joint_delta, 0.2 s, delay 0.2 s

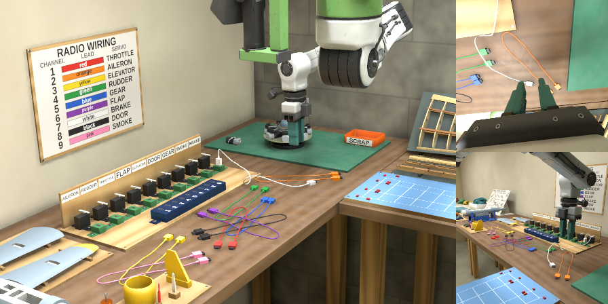R joints 83 98 -118 84 -78 65 -11, 696 -361 129, -4 0 -100, 12 -99 0, 28. Torso joints 512. Base. Camera -406 1360 756, 59 -74 -31, -79 -61 -3

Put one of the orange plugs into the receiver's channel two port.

R486506429486428554282500 B500500500
